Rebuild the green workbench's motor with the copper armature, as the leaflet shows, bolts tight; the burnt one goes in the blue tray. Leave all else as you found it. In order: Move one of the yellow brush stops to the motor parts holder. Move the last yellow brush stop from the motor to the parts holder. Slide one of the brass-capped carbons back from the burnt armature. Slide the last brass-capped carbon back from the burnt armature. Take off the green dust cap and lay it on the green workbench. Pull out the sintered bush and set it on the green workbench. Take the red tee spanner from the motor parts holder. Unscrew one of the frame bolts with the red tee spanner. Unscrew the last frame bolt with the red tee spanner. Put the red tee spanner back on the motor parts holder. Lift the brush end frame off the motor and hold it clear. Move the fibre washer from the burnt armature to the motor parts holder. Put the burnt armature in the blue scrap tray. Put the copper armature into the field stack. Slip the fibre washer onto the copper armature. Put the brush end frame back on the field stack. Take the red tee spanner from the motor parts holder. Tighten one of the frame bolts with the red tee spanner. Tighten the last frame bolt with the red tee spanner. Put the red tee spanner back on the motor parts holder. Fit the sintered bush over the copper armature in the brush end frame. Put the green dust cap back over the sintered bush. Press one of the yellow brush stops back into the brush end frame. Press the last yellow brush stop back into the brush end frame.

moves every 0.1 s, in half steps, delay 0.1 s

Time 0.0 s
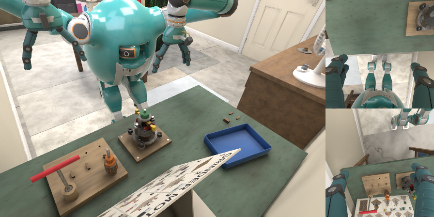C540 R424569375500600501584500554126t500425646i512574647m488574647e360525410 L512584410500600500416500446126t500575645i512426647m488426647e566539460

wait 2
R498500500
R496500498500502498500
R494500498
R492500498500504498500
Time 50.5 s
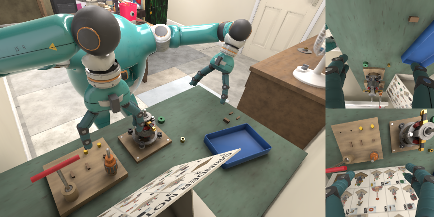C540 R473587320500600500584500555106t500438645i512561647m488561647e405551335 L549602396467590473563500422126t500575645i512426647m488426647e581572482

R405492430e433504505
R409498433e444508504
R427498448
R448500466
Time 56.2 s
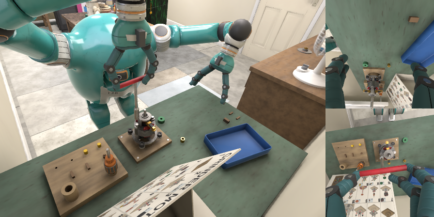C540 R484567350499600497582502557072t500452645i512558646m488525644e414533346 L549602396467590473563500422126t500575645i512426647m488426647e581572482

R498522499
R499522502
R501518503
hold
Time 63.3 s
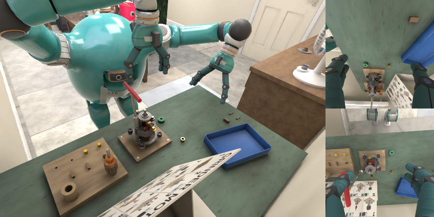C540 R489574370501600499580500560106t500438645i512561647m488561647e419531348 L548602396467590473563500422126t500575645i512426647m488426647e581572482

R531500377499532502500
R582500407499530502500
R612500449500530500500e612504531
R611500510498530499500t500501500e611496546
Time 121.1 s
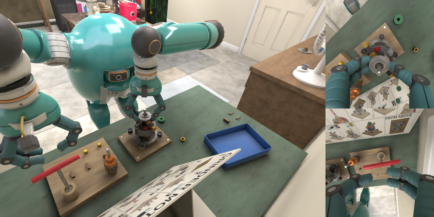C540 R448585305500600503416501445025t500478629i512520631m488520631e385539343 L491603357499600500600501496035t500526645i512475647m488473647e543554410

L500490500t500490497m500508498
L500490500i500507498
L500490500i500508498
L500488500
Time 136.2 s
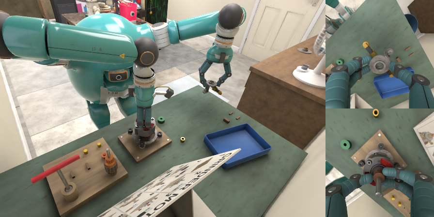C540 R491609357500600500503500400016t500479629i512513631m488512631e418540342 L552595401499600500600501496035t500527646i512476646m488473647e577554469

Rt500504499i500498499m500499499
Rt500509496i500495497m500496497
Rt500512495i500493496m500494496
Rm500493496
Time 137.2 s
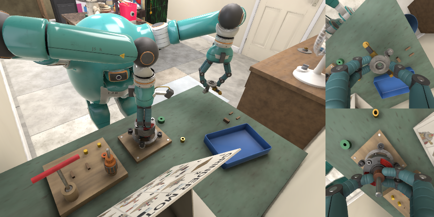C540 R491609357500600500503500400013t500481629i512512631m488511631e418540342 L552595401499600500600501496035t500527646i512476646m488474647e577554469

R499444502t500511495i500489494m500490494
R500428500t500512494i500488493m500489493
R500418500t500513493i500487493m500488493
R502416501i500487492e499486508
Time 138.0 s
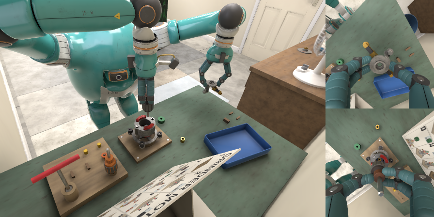C540 R494585357504600501503501400013t500482629i512512632m488511631e417534345 L552595401499600500600501496035t500527646i512476646m488474647e577554469

R600526492500500462500
R609530490500500456500
R611532489501500454500e525536487
R613532490501500454500e531540489 Lt500488497i500508498
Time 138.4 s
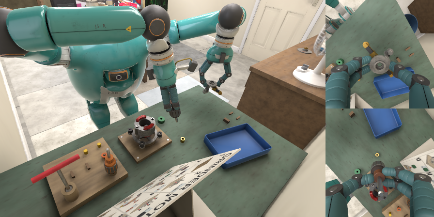C540 R515591355531595501503500400013t500482629i512512632m488511631e423540343 L552595401499600500600501496035t500527646i512476646m488474647e577554469

R613532490501500454500e531546489
R613534492501500454500e537552491
R613534492501500452500e540554494
R611532491501500454500e544554500
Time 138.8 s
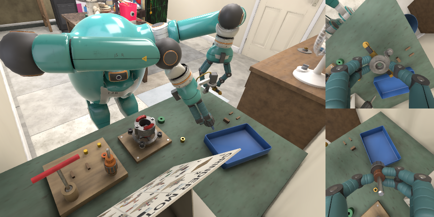C540 R541598353560580502503500400013t500482629i512512632m488511631e431550341 L552595401499600500600501496035t500526646i512476646m488474647e577554469

R598530491501500458500e546558503
R582532494501500465500e540556505
R550536496499500477500e528540505 Le500500500
R523534499
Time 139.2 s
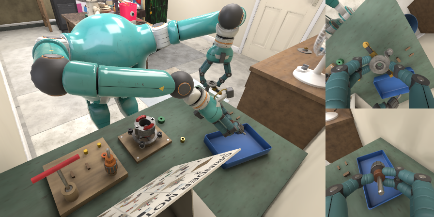C540 R563605351581559503503501400013t500482629i512512632m488511631e441562342 L552595401499600500600501496035t500526646i512475646m488474647e577554469

R506522500499500496500
hold
R500500500501500498500
R500498500
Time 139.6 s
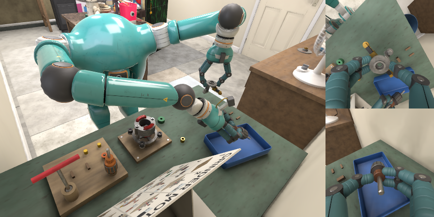C540 R566610351583555503503500400013t500482629i512512632m488511631e443566342 L552595400499600500600501496035t500526646i512475646m488474647e577554469

R499502502
R501520504
R504540508
R504548506
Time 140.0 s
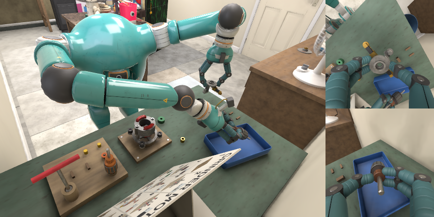C540 R566612352584555503503500400013t500482629i512512632m488511631e444567342 L552595401499600499600501496035t500526646i512475646m488474647e577554469

R501540503499500497500
R498524499e503512499
Rt500512494i500486491m500488492e502498501
hold
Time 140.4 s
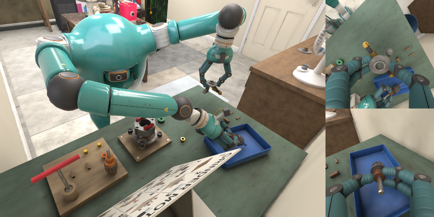C540 R567621352584554502503500400013t500482629i512512632m488511631e445572342 L552595400499600500600501496035t500526646i512475646m488474647e577554469

hold
hold
hold
R499500502
R499504502
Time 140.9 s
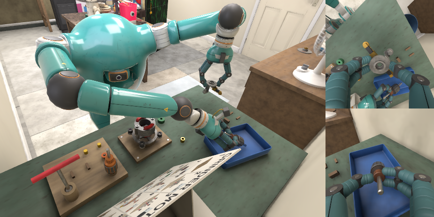C540 R567621352584554502503500400013t500482630i512512632m488511631e445572342 L552595400499600500600501496035t500526646i512475646m488474647e577554469

R500508500
R500508500
R500508500
R500506500
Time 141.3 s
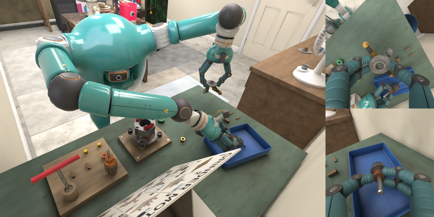C540 R567622352584554502503500400013t500482630i512512632m488511631e445573342 L552595401499600500600501496035t500526646i512475646m488474647e577554469

R498506499
hold
R500500500
hold
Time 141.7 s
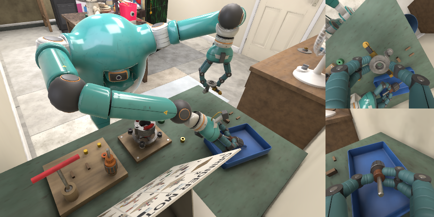C540 R567624352584554502503500400013t500482630i512512632m488511631e445574342 L552595401499600500600501496035t500526646i512475646m488474647e577554469

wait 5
Rt500507497i500491495m500492496
Rt500501499i500498499m500499499
Rt500499500i500501500m500501500
Rt500497500i500503500m500503500
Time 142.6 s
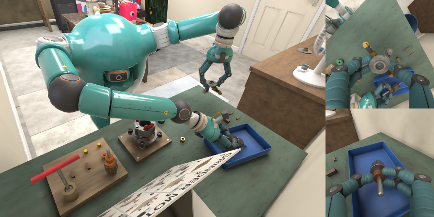C540 R567624352584554502503500400013t500482630i512512632m488511631e445574342 L552595401499600500600501496035t500526646i512475646m488474647e577554469

Rt500496500i500504500m500504500
Rt500494499i500509499m500509499
Rt500491500i500512499m500513499
Rt500495500i500509499m500510499
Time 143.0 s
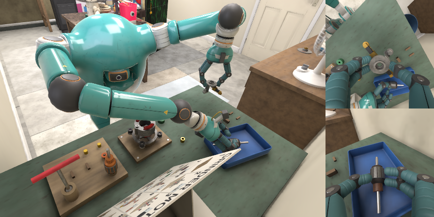C540 R567623352584554502503500400025t500476629i512518631m488518631e445574342 L552595401499600499600501496035t500526646i512475646m488474647e577554469

Rt500498501
Rt500501500
hold
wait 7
R497494501
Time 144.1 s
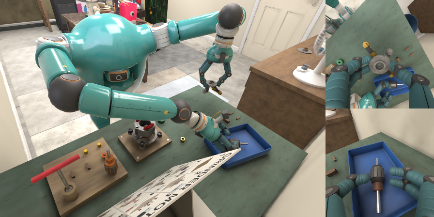C540 R567623352584554502503500400035t500473629i512525631m488526630e445574342 L552595401499600499600501496035t500526646i512475646m488474647e577554469

R494474500
R488450498501500504500
R482430498499502515500
R475416498497500528500
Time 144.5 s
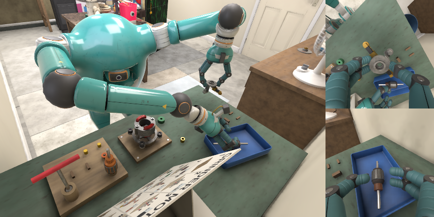C540 R565618352584555502503500400035t500473629i512525631m488526630e443570342 L552595400499600500600501496035t500526646i512475646m488474647e577554469

R465406497491494539500
R451410494481480542500
R432440488464458537500
R417470476452438528500e463472490
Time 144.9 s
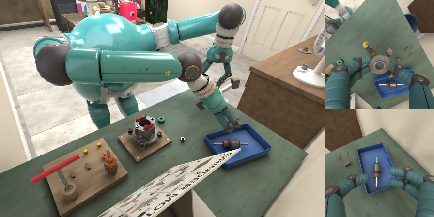C540 R555597351565576502514490402035t500473629i512525631m488526630e443556345 L552595401499600499600501496035t500526646i512475646m488474647e577554469

R409490469446424524500e451482481
R405496468444416521500e448490478
R405500468447412520500e446498478
R405500468451408521500e446502480
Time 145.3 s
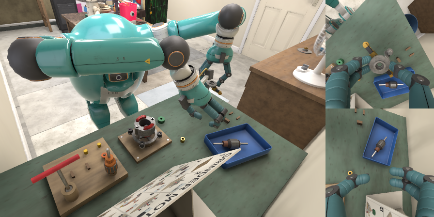C540 R535595345549587502568463437035t500473629i512525631m488526630e433551341 L552595401499600499600501496035t500526646i512475646m488474647e577554469

R404502465454406523500e449502483
R406502466459406522500e448498486
R405502468463404521500e451502488
R405500468468402521500e451502490
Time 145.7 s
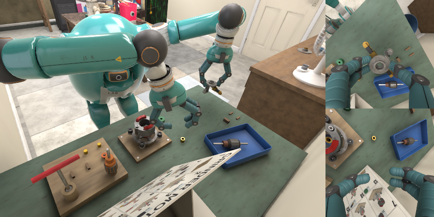C540 R514595338534594502594466510035t500473629i512525631m488526630e421551337 L552595401499600499600501496035t500526646i512475646m488474647e577554469

R405502468471402522500
R405502468476400521500
R405502468480398521500
R405502468484398522500e454502497
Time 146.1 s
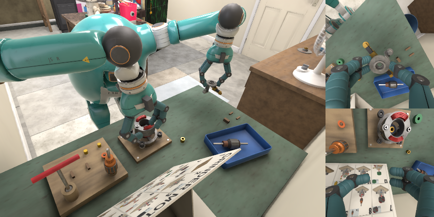C540 R492595331518598502562487577035t500473629i512525631m488526630e410553335 L552595401499600499600501496035t500526646i512475646m488474647e577554469

R409500469487402521500
R419500472492412518500
R437500479497430516500
R460500487499454510500
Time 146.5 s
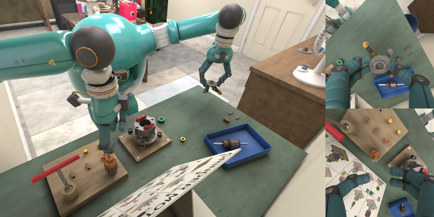C540 R473595325503600502499498600035t500473629i512525631m488526630e400554334 L552595401499600499600501496035t500526646i512475646m488474647e577554469

R484500492499480504500
R494502498499494502500
hold
hold
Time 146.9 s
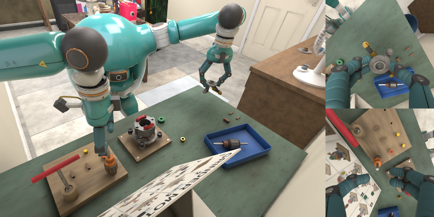C540 R469595323499600502484498599035t500473629i512525631m488526630e398555334 L552595401499600499600501496035t500526646i512475646m488474647e577554469

R503516499t500502500i500498500m500498500
R503532499t500504499i500497499m500497499
R501548498500502500500t500504500i500497500m500497500e491514497
R499554496t500503499i500498499m500498499e491514497
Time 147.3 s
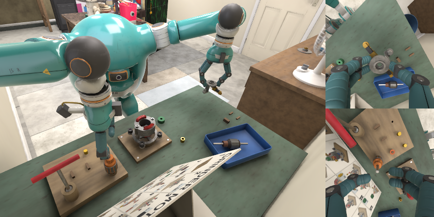C540 R469600323499600502484498599031t500475629i512524630m488524630e397556334 L552595401499600500600501496035t500526646i512475646m488474647e577554469

R499548496t500507497i500494498m500495498
R501536498t500499500i500499500m500499500
R500528500501500498500t500503499i500496499m500496499
R499524502t500498502i500501501m500500501
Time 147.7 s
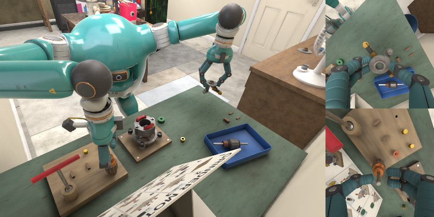C540 R469609323499600502485498599024t500479628i512520629m488521629e396559333 L552595401499600499600501496035t500526646i512475646m488474647e577554469

R500514500t500502500i500498500m500498500
Rt500498501i500502501m500501501
Ri500501501m500501501
hold
Rt500504501i500496501m500497501
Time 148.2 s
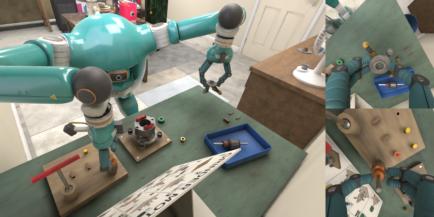C540 R469612323500600502485498599025t500478629i512520630m488521630e396561333 L552595401499600499600501496035t500526646i512475646m488474647e577554469

Rt500505500i500495500m500496500
Rt500505500i500495500m500495500
Rt500499500i500495500m500495500
Ri500495500m500495500
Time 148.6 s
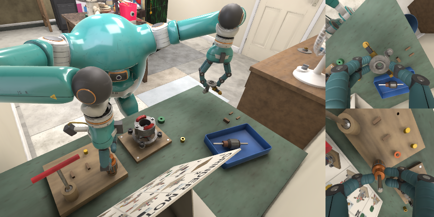C540 R469612322500600502485498599017t500482629i512516631m488517630e396561333 L552595401499600499600501496035t500526646i512475646m488474647e577554469

Ri500495500m500495500
Ri500495500m500495500
Ri500495500m500495500
Ri500495500m500499500
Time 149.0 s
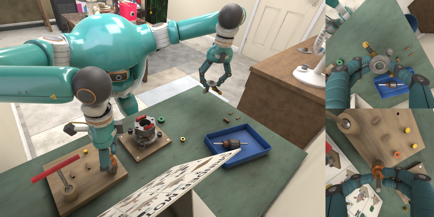C540 R469612323500600502485498599014t500480629i512510631m488511631e396561333 L552595401499600499600501496035t500526646i512475646m488474647e577554469

Rt500502500i500499500
Rt500506498i500498498m500498499
Rt500508497i500496497m500496498
Ri500496497
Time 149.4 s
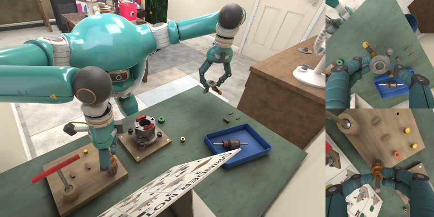C540 R469612323500600502485498599013t500480630i512510631m488511631e396561333 L552595401499600499600501496035t500526646i512475646m488474647e577554469

Ri500495497m500494497
Rt500508496i500494496
Rm500493496
hold
R500498500
R500482500t500509495
R500462500i500493495
R499438502t500510495i500492495m500492496
R501424504t500511494m500491495
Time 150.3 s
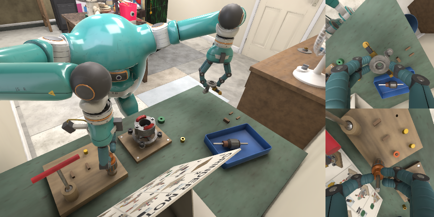C540 R469608322500600502485498599013t500481630i512510631m488511631e396560333 L552595400499600500600501496035t500526646i512475646m488474647e577554469

R509432516e516470508
R521448532e525468508 Lt500488496i500507498m500508498
R535456558497500501500
R547456579
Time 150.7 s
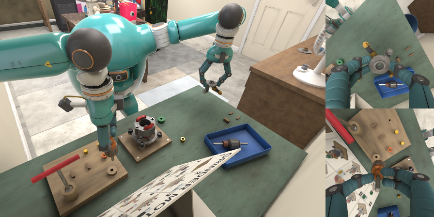C540 R471596325500600502485498599012t500481630i512510631m488511631e399554334 L552595400499600499600501496035t500526646i512475646m488474647e577554469

R555454593497500501500
R557456595497500501500e565464520
R554468590497500501500e562464523
R548484582
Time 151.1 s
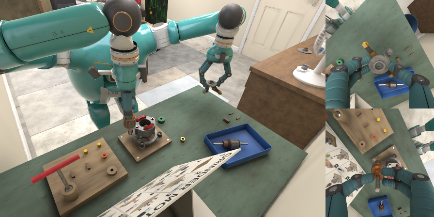C540 R483585345499600499485500599012t500481630i512510631m488511631e411547337 L552595401499600500600501496034t500526645i512475646m488473647e577554469

R533500558498500499500
R519508532
R507506511
R501502503
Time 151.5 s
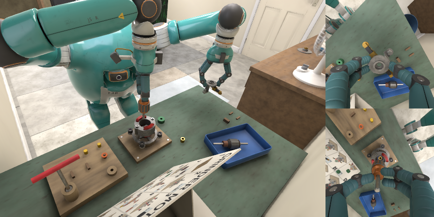C540 R490584358498600497485502599012t500481630i512510631m488511631e421544340 L552595401499600500600501496034t500526645i512475646m488473647e577554469

hold
hold
R499516497503498497500
R497536495504498493500
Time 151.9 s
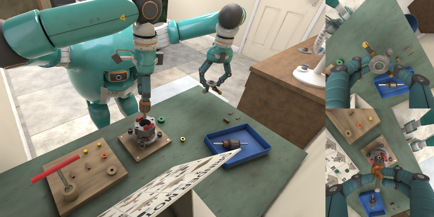C540 R491585358499600498485502599012t500481630i512510631m488511631e421544340 L552595401499600499600501496034t500526645i512475646m488473647e577554469

R497546495
R498546499
R499540502e496512494
R500528500
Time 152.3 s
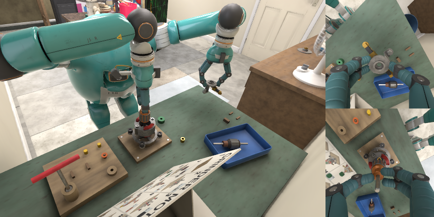C540 R490596358502600500484500599012t500481630i512510631m488511631e418550337 L552595400499600500600501496034t500526645i512475646m488473647e577554469

R500512500
hold
hold
hold
R500500500498500499500
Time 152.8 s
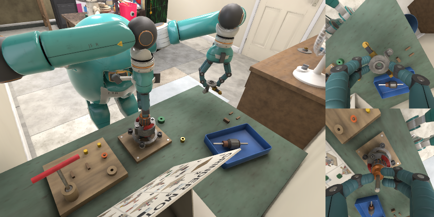C540 R490598358502600500484500599012t500481630i512510631m488511631e418551337 L552595401499600499600501496034t500526645i512475646m488473647e577554469

R502502501
R501504503
R499504502
R498502499
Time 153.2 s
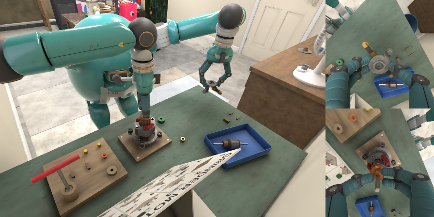C540 R491599358502600499484501599012t500481630i512510631m488511631e418551337 L552595401499600500600501496034t500526645i512475646m488473647e577554469

R500502500
R500502500
R500504500
R500504500
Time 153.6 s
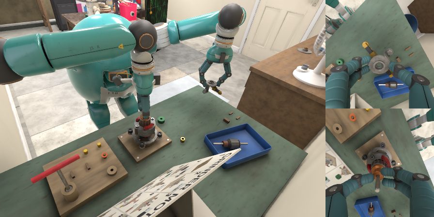C540 R491600358502600499484501599012t500481630i512510631m488511631e418551337 L552595401499600500600501496034t500526645i512475646m488473647e577554469

R500504500
hold
hold
hold
hold
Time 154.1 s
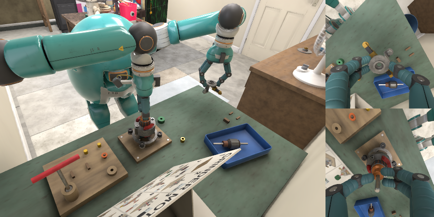C540 R491601358502600499484501599012t500481630i512510631m488511631e418552336 L552595401499600500600501496034t500526645i512475646m488473647e577554469

R500512500
R500526500
R500526500
R500518500
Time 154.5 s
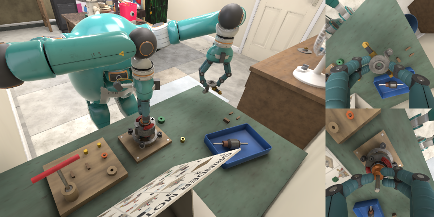C540 R491605358502600499484501599012t500481630i512510631m488511631e418554336 L552595401499600500600501496034t500526645i512475646m488473647e577554469

R499508502
R499502502
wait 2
R500502500t500506497i500496498m500495498
Rt500501500i500499500m500499500
Rt500498500i500502500m500502500
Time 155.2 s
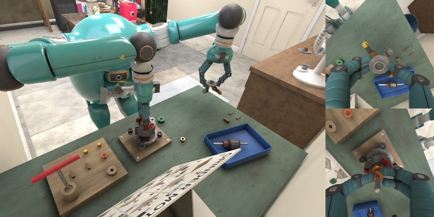C540 R491607358502600499484501599012t500481630i512510631m488511631e418555335 L552595401499600499600501496034t500526645i512475646m488473647e577554469

Rt500497500i500503500m500503500
Rt500495500i500505500m500505500
Rt500493500i500511500m500509500
Rt500498499
Rt500501499
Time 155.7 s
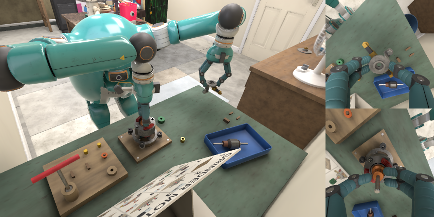C540 R491607358502600499484501599025t500475630i512517631m488517631e418555335 L552595401499600500600501496034t500526645i512475646m488473647e577554469

Rm500502499
Rt500502500
R500492500i500500499
R500478500t500501500
R500458500
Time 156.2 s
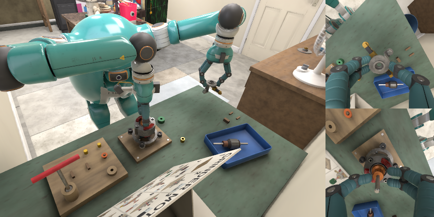C540 R491607358502600499484501599027t500477630i512521631m488521630e418555335 L552595401499600500600501496034t500526645i512475646m488473647e577554469

R498440499e498466512
R496434499500502500500
R489438494500508500500
R477456482502524501500
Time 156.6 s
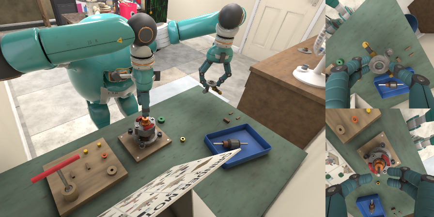C540 R490595358502600499485501599026t500478630i512521630m488521630e418549338 L552595401499600499600501496034t500526645i512475646m488473647e577554469

R458482467503542499500
R447512457503554499500
R442542453504560499500e428516488
R439564450504564499500e421522490
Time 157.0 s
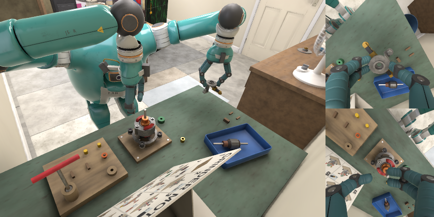C540 R482591351503600500513500599026t500478630i512521630m488521630e409548337 L552595401499600499600501496034t500526645i512475646m488473647e577554469

R437574449504566499500e420530492
R436576451506564500500e425532496
R440572452506560500500e432528500
R453562463504548501500
